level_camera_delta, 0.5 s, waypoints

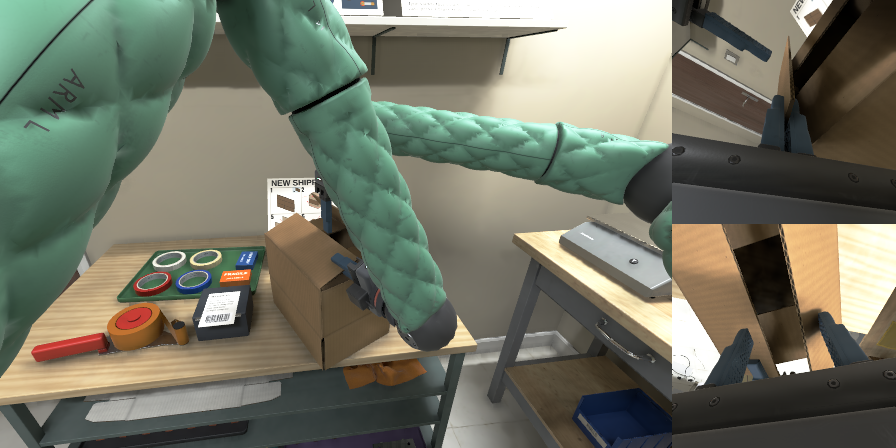R 16 287 601, 1 100 0, 84 -1 54, 71. L 6 332 513, -61 3 80, 29 94 19, 3. Base. Camera 573, 0 44 90, 100 0 0

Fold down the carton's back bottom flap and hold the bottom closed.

R452528547499500501499 L502500501500502501497 B500500500
